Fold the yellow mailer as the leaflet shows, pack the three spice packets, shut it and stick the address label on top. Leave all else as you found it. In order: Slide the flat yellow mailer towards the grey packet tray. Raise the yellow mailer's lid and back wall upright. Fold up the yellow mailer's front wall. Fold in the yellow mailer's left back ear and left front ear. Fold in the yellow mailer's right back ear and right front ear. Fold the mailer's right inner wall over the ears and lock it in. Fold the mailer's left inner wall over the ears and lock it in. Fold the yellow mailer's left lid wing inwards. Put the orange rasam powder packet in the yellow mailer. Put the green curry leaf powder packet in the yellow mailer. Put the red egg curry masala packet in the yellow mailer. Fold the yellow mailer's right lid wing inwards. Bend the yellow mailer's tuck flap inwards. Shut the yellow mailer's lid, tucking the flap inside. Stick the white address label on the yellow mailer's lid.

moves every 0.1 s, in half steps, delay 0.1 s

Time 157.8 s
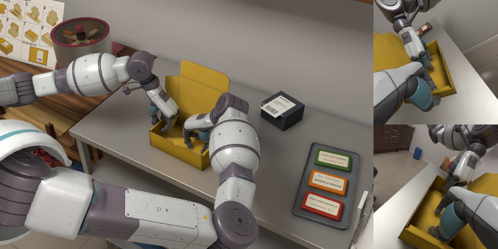C542 R505767518500600501419499559022t522529653i522588655m509555593e522716395 L472761538481598508409479537000t521453652i525430653m509445581e351723548

L503510507498500496500
L502510508495500489500
L502510508494500487500
Rt500490502 L503510507494498487500
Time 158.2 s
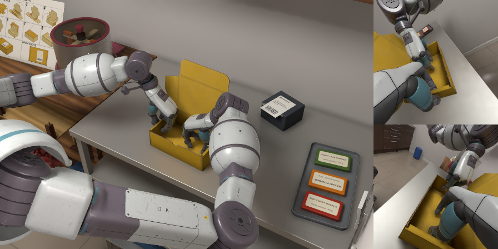C542 R505767518500600500419499559022t522529653i522588655m509555593e522716396 L472761538485599506409483537000t521453652i525429653m509445579e348724548

L503508507493498488500
L503508507493500488500
L503508507496500488500t505475490i504521491
L503508507496500488500
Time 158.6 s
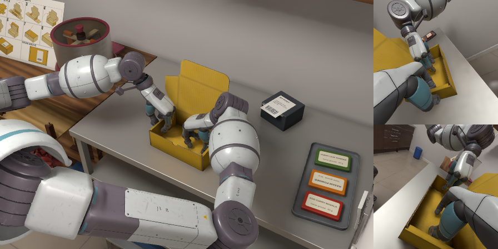C542 R505767518500600500419500559022t522529653i522588655m509555593e522716396 L472761538494600502408494538000t521452651i524429653m509444578e343727546

Rt500489501
L506508506498498496500
L507508504498498499500
hold
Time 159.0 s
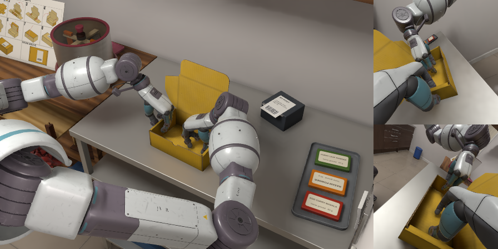C542 R505767518500600500419500559022t522529653i522588655m509555593e522716396 L472761538500600500407499538000t521452651i525429653m509444578e340728546

Ri499502499 L507508504498500499500
L504510505495500489500
L504514505492500483500
Ri500500501 L502520504492500480500
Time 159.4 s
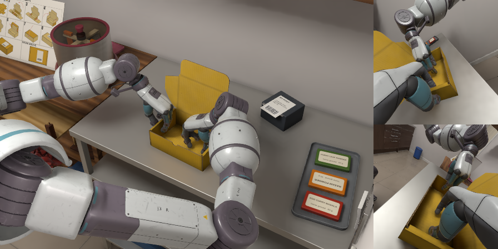C542 R505768518500600500419500558023t521529653i522589654m509555593e522716396 L472761538504600499408504538000t522452652i525429653m509444579e339729545

L504526505491498482500
Rt501489502 L504532505489498483500
L504540505491498484500
L504546505
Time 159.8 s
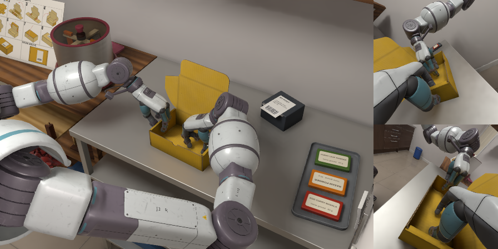C542 R505768518500600501419499558023t521528653i522588655m509555593e522716396 L472761538517598494409518537000t521452652i525430653m509443579e332733542

L504552505494498494500
L507554504
L507554504
Rt503490502 L507556504
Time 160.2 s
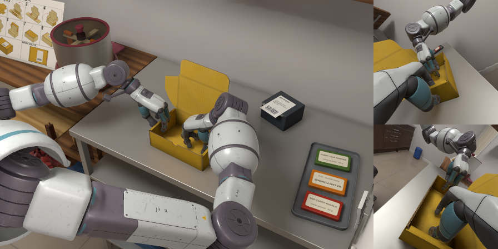C542 R504767518500600501419500558023t520528653i522588655m509555593e522716396 L472762538522597494410522537000t521453652i525430653m509441580e330735541

hold
hold
hold
Rt504490501
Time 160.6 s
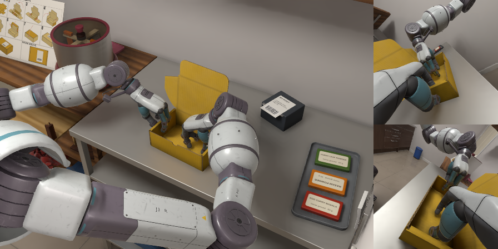C542 R504767518500600501419500558023t520528653i522589655m509555593e522716396 L472762538522597494410522537000t521452651i525430653m509441580e330735541

hold
hold
hold
L507536504t502486495i501512495m500501500
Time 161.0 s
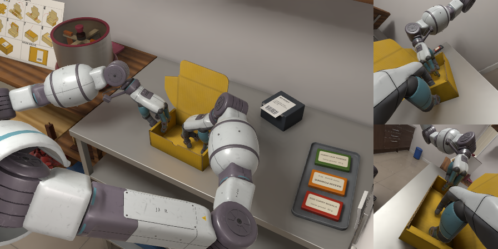C542 R504768518500600501419499558023t520528653i522588655m509555593e522716396 L472762538522597494410522537000t521452651i525430653m509441580e330735541

L507522504t500499500i500501500m500500501
L507508504495500504500t500501500i500499500
Rt504491502 L507496504497500505500
Ri499500500 L508488503498498506500t501501500
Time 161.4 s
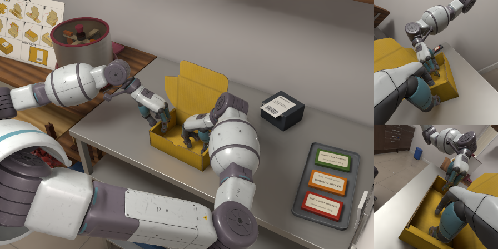C542 R505768518499600501419499558023t521528653i523588655m509555593e522716395 L472762538519598493410521537000t520454652i525427654m509441580e330735541

L508480503500498507500i500500499
L506468502502500508500t501505500i500496500
L503454502503500509500t501513500i498488500m500502505
L502442504504500512500t501517501i497484501m500503508
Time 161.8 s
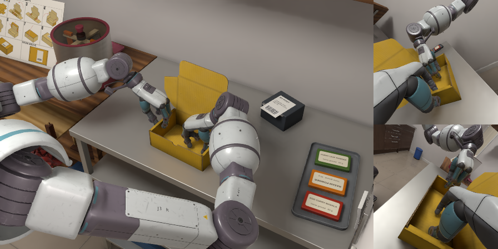C542 R505768518499600500419499558023t522528653i522588655m509555593e522716396 L472754538514599494408515537007t521460652i525423653m509442582e334730545

L497436508503496514500t500512501i497489501m500501507
L485436519495478511500i499496501m500501506e495462526
L472444532486460510500m500502505
L466462537477452509500
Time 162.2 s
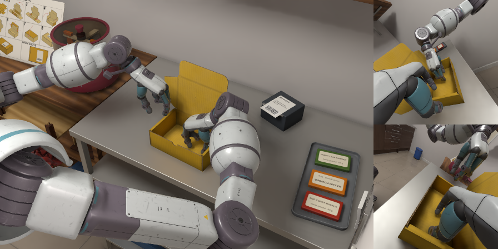C542 R505768518499600500419499558023t522529653i522589655m509555593e522716396 L469741541507600494404508527023t521471653i522412655m509444590e335724549

Ri500499500 L470480538476450508500m500501502
Rt502491502 L476492537472452506500
L480496537471452505500
L483500539469454503500
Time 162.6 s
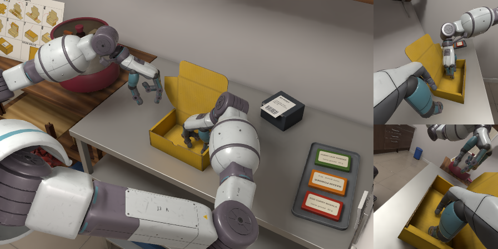C542 R505767518500600500419499558023t522528653i522588655m509555593e522716396 L462735548507597478401505490022t521472653i523413655m509446592e327722550

Rt501491502 L486504539467456500500
L490506537467456492500
L497508534467456488500
Rt501490501 L503508538469458485500
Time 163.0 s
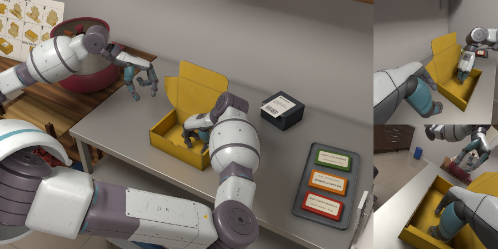C542 R505767518500600500419500558023t522529654i522588655m509555593e522716396 L459734555523587457412501453022t521472653i523413655m509446592e318727545

L510510543469458482500
L516512549471460478500
L523514552472460474500
L528514555474460471500
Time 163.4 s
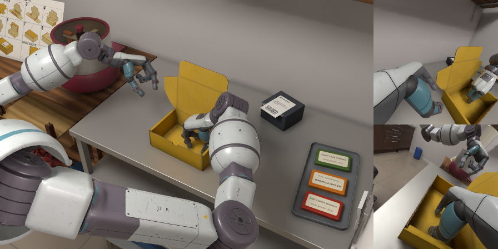C542 R505767518500600500419500558023t522528653i522588655m509555593e522716396 L462734564550571450429500429022t521472653i523413655m509446592e314735538

L531516554477464470500
Rt500491502 L523512534484478480500
L513508513
hold
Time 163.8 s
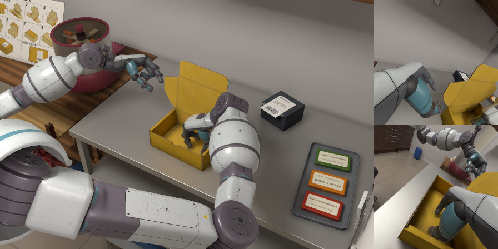C542 R505767518500600500419500558023t522528653i522588655m509555593e522716396 L466735571567557452442499419022t521472653i523413655m509446592e315742532

Rt500490501i500499499
hold
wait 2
L506506502
Ri499500501
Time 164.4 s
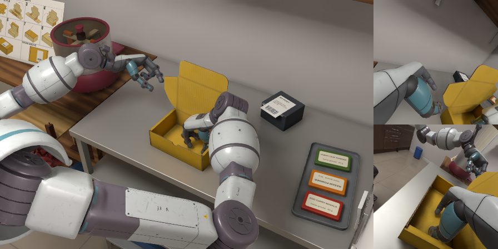C542 R505768518500600500419500558023t522528653i522588654m509555593e522716396 L467735571567557452442500418022t521472653i523413655m509446592e316743532

hold
L505506503
hold
L516508515
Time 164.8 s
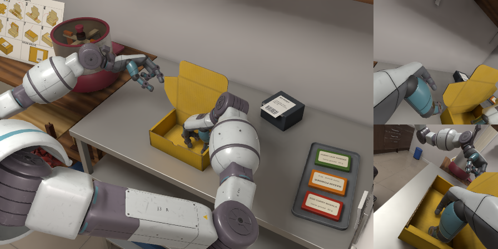C542 R505768518499600500419499558022t522528653i522587655m509555593e522716396 L467735571567557452442500418022t521472653i523413655m509446592e316743532

Rt499491502i499501500 L537512539
Ri499502500 L557520548
L569528536
L568530509
